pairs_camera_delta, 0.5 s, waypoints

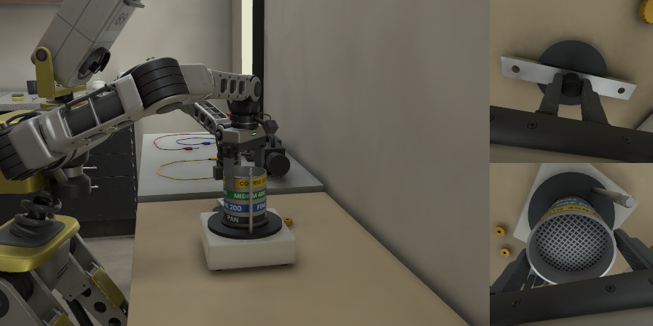R 0 33 1151, 0 97 26, -57 21 -79, 110. L -45 117 1440, 0 97 25, 33 24 -91, 25. Base. Camera 1298, 0 -97 -26

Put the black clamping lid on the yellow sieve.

R: position x=+0 y=-28 z=-7 rotation rx=+0.0 ry=-0.1 rz=+0.0 | L: position x=+0 y=-29 z=-7 rotation rx=+0.0 ry=+0.1 rz=+0.0 grip=-25 | base forward=+0 left=+0 turn_left=+0.0
